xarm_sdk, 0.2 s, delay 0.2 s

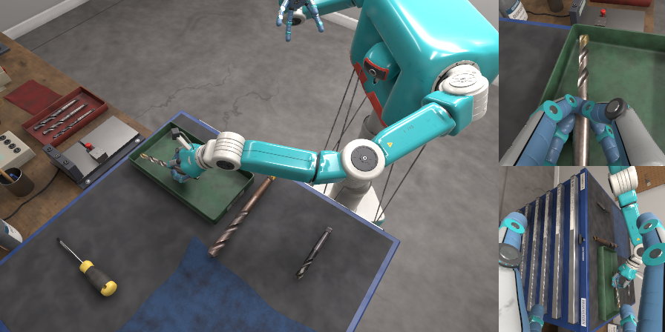R 352 -78 212, 2 88 -47, 94 14 31, 126, tips 0 -73 123, 72 0 123, 0 72 123, -72 0 123. L 756 257 50, 69 -35 -63, 1 -87 50, 5, tips 0 3 120, 5 0 123, 0 -16 121, -17 0 122. Camera 624 779 773, -8 -56 -82, -99 14 0
right.set_servo_cartesian([352.1, -77.9, 211.9, 146.3, -55.9, 127.7])
right.set_gripper_position(850)
right.move_thumb(0.0, -72.5, 123.2)
right.move_index(72.4, 0.0, 123.3)
right.move_middle(0.0, 72.4, 123.3)
right.move_ring(-72.4, 0.0, 123.3)
left.set_servo_cartesian([756.5, 257.0, 49.8, 141.6, -36.8, 26.0])
left.set_gripper_position(35)
left.move_thumb(0.0, 2.6, 120.1)
left.move_index(4.8, 0.0, 123.0)
left.move_middle(0.0, -16.1, 121.2)
left.move_ring(-16.7, 0.0, 121.8)

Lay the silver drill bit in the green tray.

right.set_servo_cartesian([351.7, -78.1, 212.0, 146.2, -55.8, 127.7])
left.set_servo_cartesian([756.3, 257.0, 39.7, 141.6, -36.8, 26.0])
left.set_gripper_position(0)
left.move_thumb(0.0, -27.3, 88.2)
left.move_index(-38.1, 0.0, 62.1)
left.move_middle(-2.0, 25.9, 76.2)
left.move_ring(27.3, 2.0, 72.8)
